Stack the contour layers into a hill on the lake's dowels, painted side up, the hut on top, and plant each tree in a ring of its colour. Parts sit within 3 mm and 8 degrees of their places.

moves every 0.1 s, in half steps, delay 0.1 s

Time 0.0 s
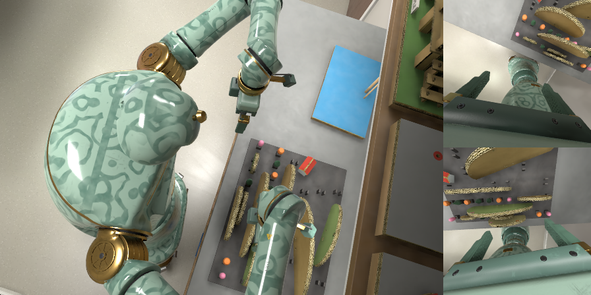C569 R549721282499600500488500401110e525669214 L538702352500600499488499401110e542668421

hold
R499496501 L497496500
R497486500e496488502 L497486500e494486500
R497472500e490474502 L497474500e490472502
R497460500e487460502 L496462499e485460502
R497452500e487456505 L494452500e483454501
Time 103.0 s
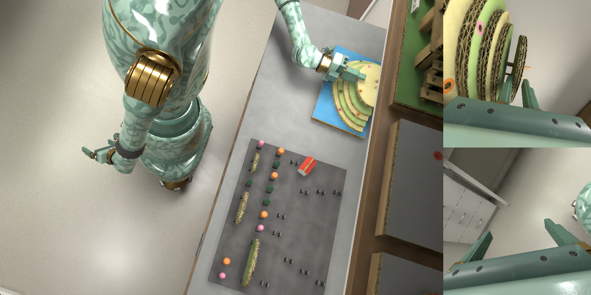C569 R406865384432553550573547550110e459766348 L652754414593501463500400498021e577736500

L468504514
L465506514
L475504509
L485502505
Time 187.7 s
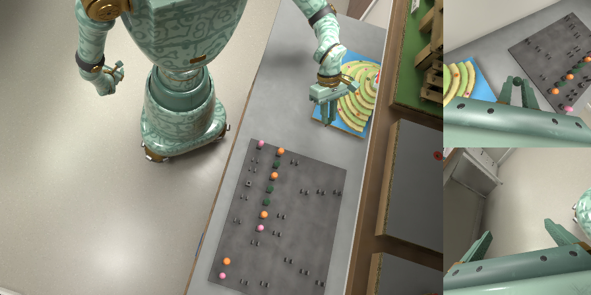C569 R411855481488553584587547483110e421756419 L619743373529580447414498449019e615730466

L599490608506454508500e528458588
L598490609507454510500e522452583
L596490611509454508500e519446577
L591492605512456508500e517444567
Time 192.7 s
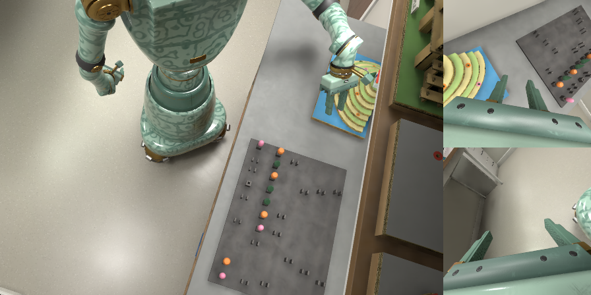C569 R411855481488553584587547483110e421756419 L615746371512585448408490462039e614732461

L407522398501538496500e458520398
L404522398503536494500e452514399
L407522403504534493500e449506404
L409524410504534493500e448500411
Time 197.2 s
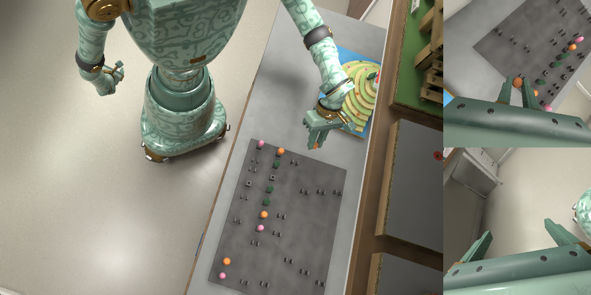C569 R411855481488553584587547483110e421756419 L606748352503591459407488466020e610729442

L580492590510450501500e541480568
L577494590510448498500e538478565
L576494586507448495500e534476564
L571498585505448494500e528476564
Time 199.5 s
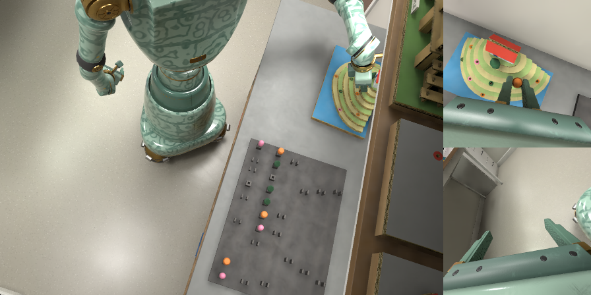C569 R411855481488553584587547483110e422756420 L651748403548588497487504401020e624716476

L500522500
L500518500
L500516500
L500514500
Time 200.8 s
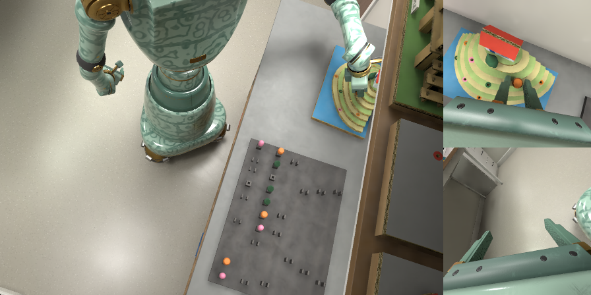C569 R411855481488553584587547483110e422756420 L651754403548588496486503401027e623718476

L493478502
L487462502
L480454501497502500500
L476462494494510500500e504492501
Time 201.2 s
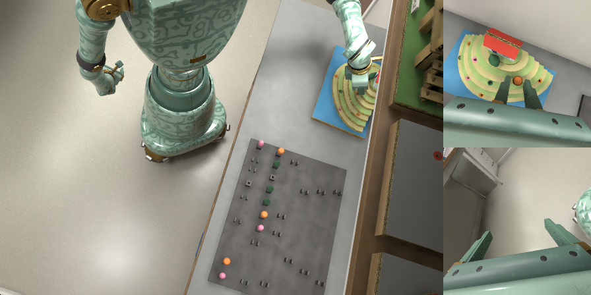C569 R411855481488553584587547483110e422756420 L649748404548588496486503401027e624715476

L468478484492516500500
L449496467490524502500
L431506450489530500507
L413516436492536500500
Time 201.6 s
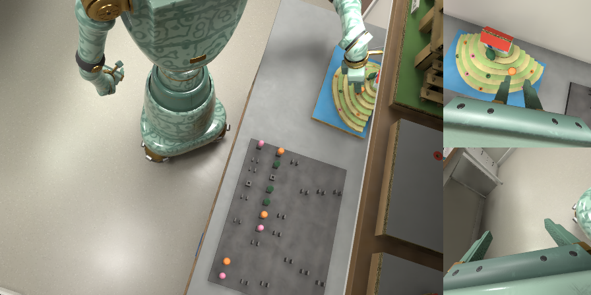C569 R411855481488553584587547483110e421756419 L638745397545587482470496405029e623718475

L396522423493540502507e471552446
L385524421496542502500e465556435
L381522423496542502500e461552434
L377520427497542500500
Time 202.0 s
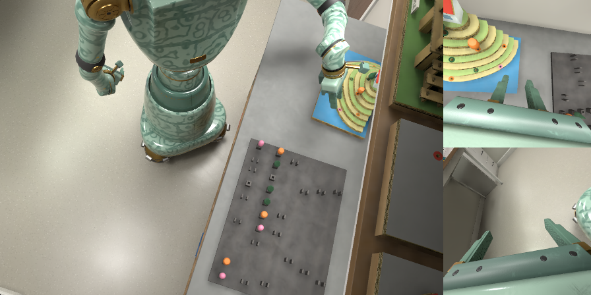C569 R411855481488553584587547483110e421756419 L618749383538587468447493416036e616729463

L374518430499542501500
L370518434500544500500
L372514439501544499500
L375514447503542497500
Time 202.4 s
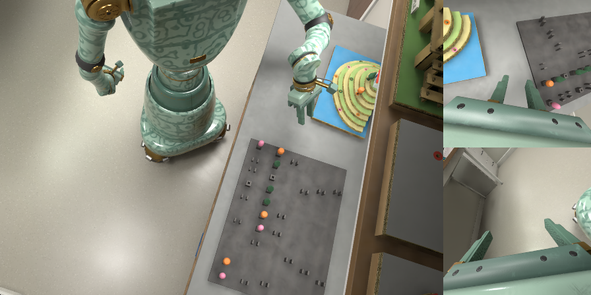C569 R411855481488553584587547483110e421756419 L591753369526587458423492436036e606736448

L384514455504536496500
L404516466504530496500
L425516475507524495500
L451514485507516495500
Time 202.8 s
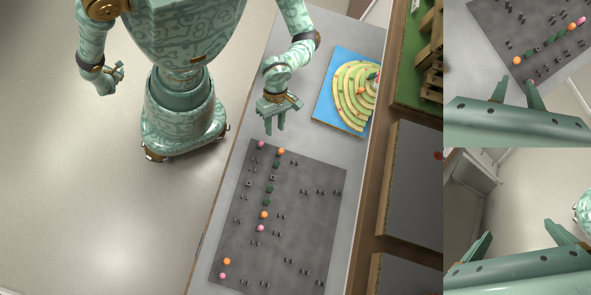C569 R411856481488553584587547483110e421756419 L567757359518588456409498459036e597738436

L470510491503510497500
L487506496501504499500
hold
L500500500
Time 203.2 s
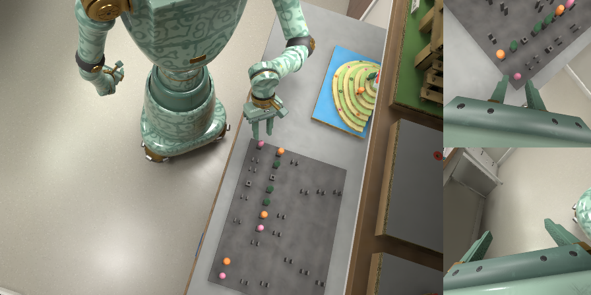C569 R411855481488553584587547483110e421756419 L563758358518588457407500462036e594739434

hold
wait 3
L501508499
L501518493500500500495
L502530489
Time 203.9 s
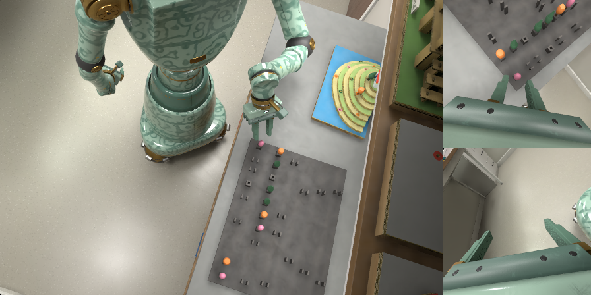C569 R411855481488553584587547483110e421756419 L563761357518588457407500462031e594739434

L504538484500500500494
L504536487
L505524491
L503512497
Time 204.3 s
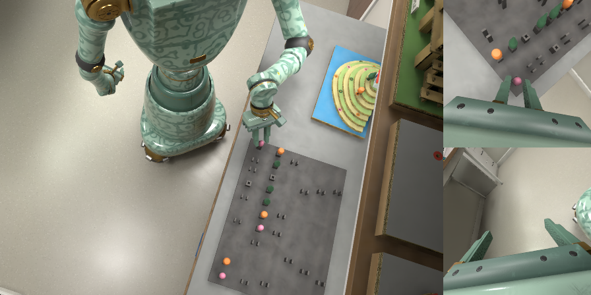C569 R411855481488553584587547483110e421756419 L564767355518588457407500462026e594740435

hold
hold
L500498500500500500488
hold
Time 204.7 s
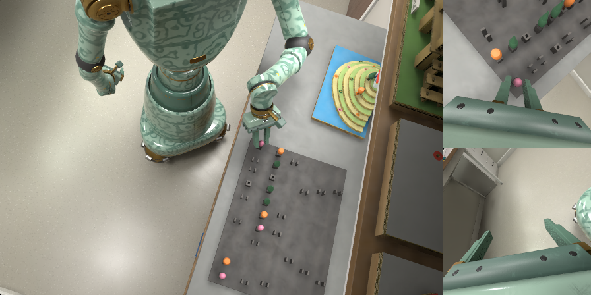C569 R411855481488553584587547483110e421756419 L564768355518588457407500462018e594740435

hold
L500500500
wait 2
L500490500
L499478501
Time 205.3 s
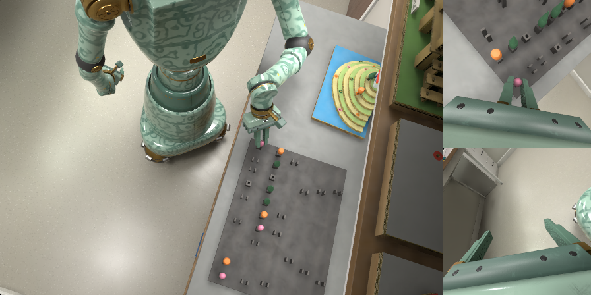C569 R411855481488553584587547483110e421756419 L564767355518588457407500462016e594740435

L499462501499500501500
L503454503
L514456508499498504500
L530464517500496508500
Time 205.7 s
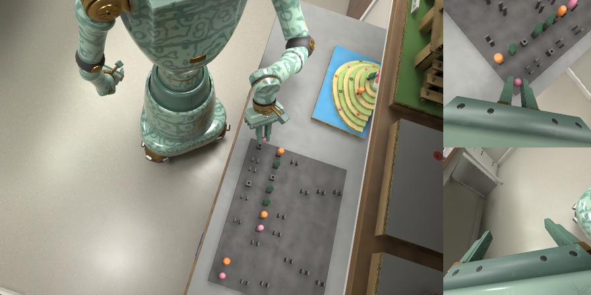C569 R411856481488553584587547483110e421756419 L565759355517588456408498462016e595738434

L554470530503492511500
L572470542502490513500
L590472556503488514500
L605474567503488514500
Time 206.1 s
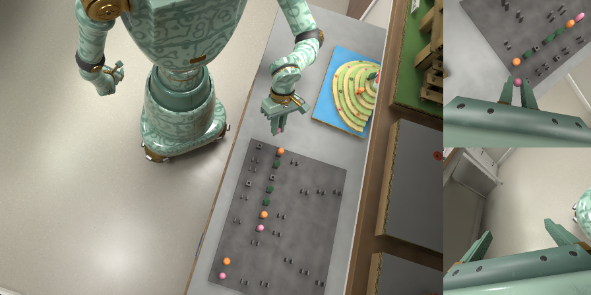C569 R411856481488553584587547483110e421756419 L583752365510591459412490454016e605735443

L610478572502488513500e562470598
L612480576500488511500e552470605
L609484579500488508500e543464610
L609486582499486504500e534458613
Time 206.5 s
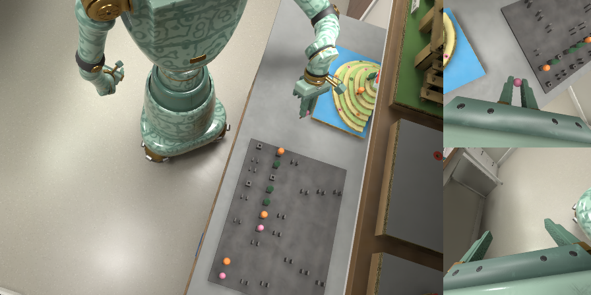C569 R411856481488553584587547483110e421756419 L603748379507591460416483448016e617728465

L608488586500486500500e524454615
L604490588501484496500e516452610
L604490591502484491500e506450603
L603490595504482487500e494460595
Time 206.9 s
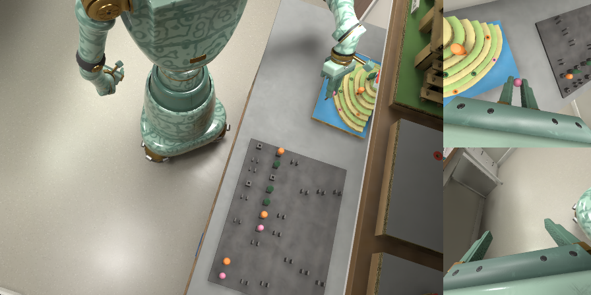C569 R411855481488553584587547483110e421756420 L626746398513591461422484439016e621718488

L600490598505482486500e479482582
L599492599506480484500e467506565
L594496595506478484500e462522550
L590498588505478486500e462528535
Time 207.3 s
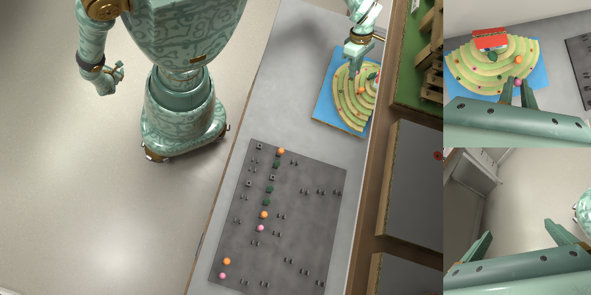C569 R411855481488553584587547483110e421756419 L646744418527590466430494429016e615718502

L584504572502482489500
L567508551502486491500
L548510531501488493500
L530508517
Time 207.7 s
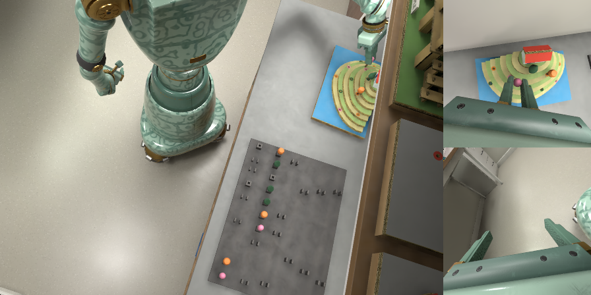C569 R411855481488553584587547483110e422756420 L660745429536588470437499422016e610722506

L514506508
L504502504500498500500
L500502500
hold
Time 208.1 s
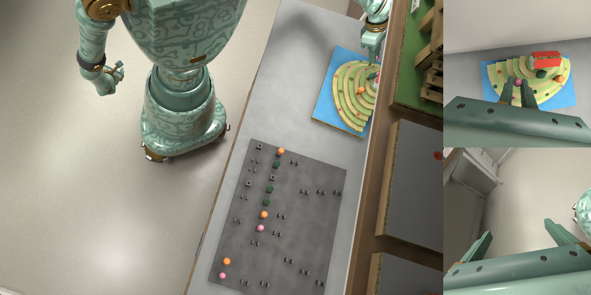C569 R411855481488553584587547483110e422756420 L662745430537588470438499421016e610722505

hold
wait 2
L498506496501500496500
L498514493503500494500
L498520496
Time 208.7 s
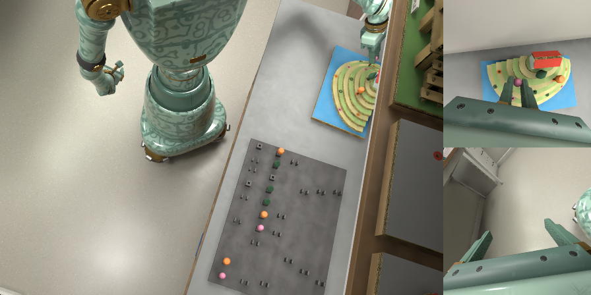C569 R411856481488553584587547483110e422756420 L662747430538588471438501421016e609723505

L499522499
L500520500
L500518500
L500516500
